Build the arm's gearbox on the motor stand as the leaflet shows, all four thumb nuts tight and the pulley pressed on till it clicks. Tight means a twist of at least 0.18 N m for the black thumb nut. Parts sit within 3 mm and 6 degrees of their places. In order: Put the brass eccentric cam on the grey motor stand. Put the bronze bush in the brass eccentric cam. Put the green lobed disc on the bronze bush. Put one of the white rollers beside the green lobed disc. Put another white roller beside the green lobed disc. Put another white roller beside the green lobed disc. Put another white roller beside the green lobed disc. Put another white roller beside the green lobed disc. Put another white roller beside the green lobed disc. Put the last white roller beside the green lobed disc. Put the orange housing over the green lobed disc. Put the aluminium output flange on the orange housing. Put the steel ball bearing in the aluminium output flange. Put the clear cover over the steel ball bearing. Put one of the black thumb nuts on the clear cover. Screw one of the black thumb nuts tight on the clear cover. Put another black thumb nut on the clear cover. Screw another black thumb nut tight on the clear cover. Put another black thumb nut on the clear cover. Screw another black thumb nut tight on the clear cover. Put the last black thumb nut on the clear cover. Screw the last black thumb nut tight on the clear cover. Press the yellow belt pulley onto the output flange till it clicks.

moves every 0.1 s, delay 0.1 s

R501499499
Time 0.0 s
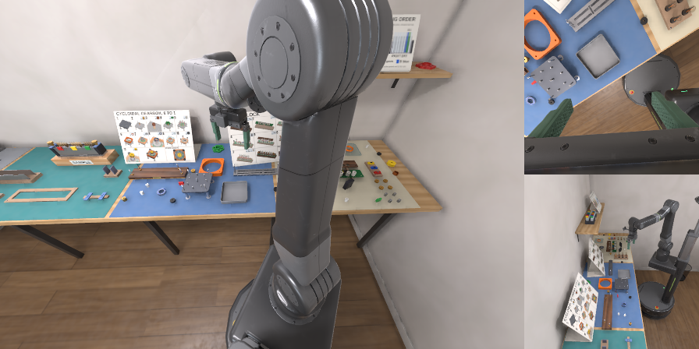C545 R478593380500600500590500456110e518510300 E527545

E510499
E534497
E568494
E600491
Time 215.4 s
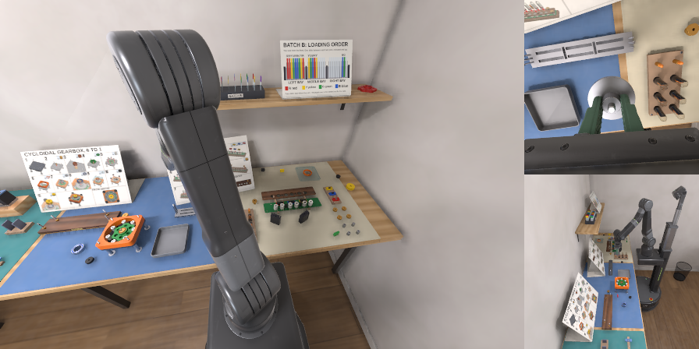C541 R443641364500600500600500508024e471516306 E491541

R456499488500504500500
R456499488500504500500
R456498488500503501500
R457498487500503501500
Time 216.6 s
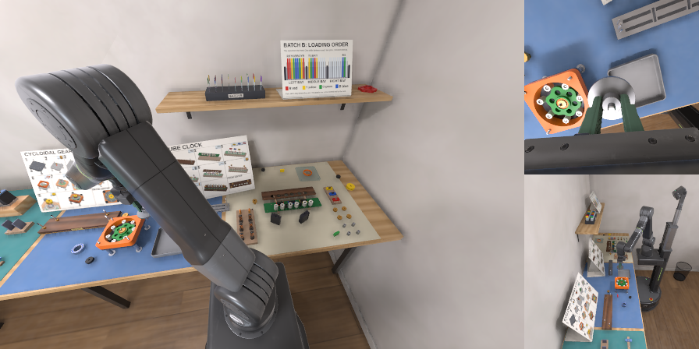C541 R385640348500600500600500491024e443526303 E491541

R458499487500504501500
R458502488500503500500
R460505490500503500500
R471513493500503501500
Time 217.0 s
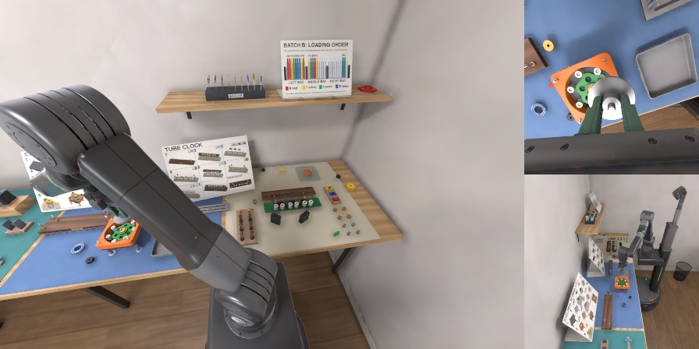C541 R366641342500600500599500485024e431533302 E491541

R483519495
R493519497
R499515499
R501508500
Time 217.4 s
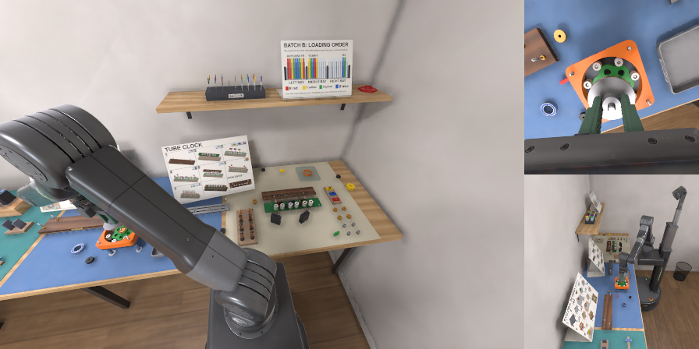C541 R359649341500600500599501483024e426538302 E491541

hold
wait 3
R502499500
R503499500
hold
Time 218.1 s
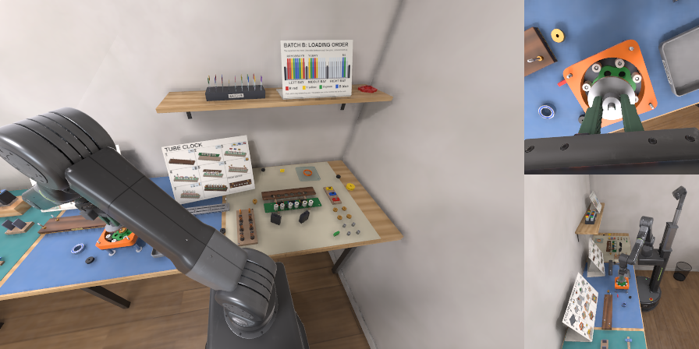C541 R359650341499600500599501483024e425538302 E491541

hold
hold
R501500500
R501502500500501500500
R501504499
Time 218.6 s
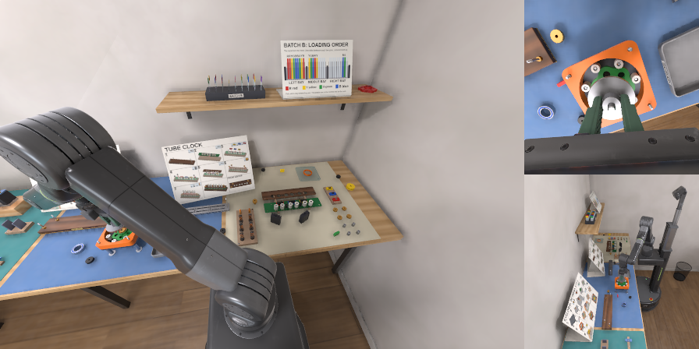C541 R359651341499600500598501482024e425539303 E491541

R501505499500501500500
R501507499
R501508499
R501507499
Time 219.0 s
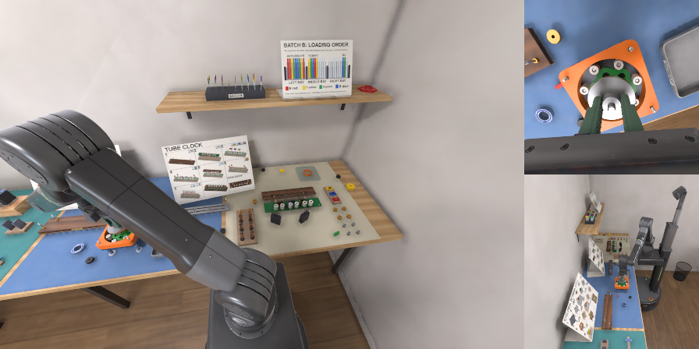C541 R359654341500600500598500482024e424540303 E491541

R501506500
R501504500
R501503500
hold
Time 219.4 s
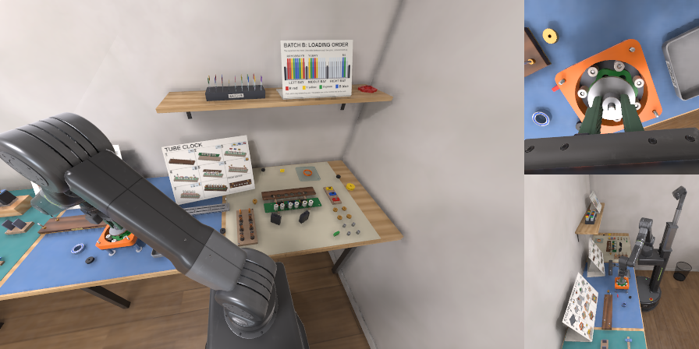C541 R359657341499600500598501482024e423541303 E491541

hold
hold
hold
R501499499
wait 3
R501500500
R501501500
R501502499
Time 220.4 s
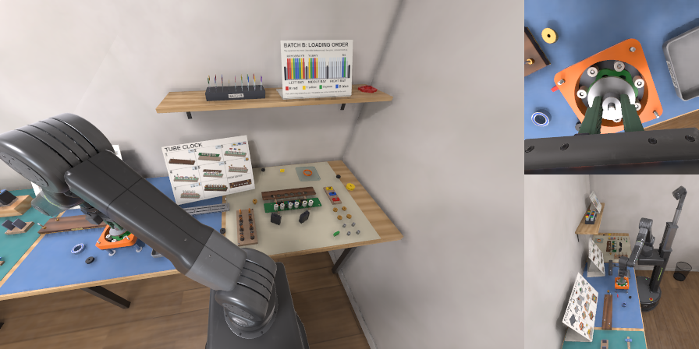C541 R359657341499600500598501482024e422541303 E491541

R501502499
hold
R501501500
R501501500
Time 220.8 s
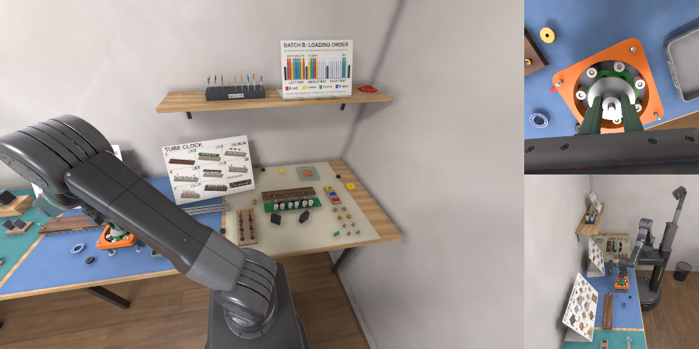C541 R359658340499600500598501482024e422542303 E491541

R501501500
R501501500
R501501499
R501501499
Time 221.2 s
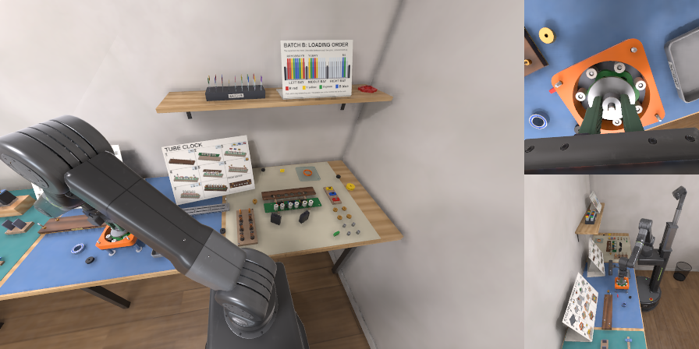C541 R359660341500600500598500482024e421542304 E491541

hold
R502500500
hold
R501500500
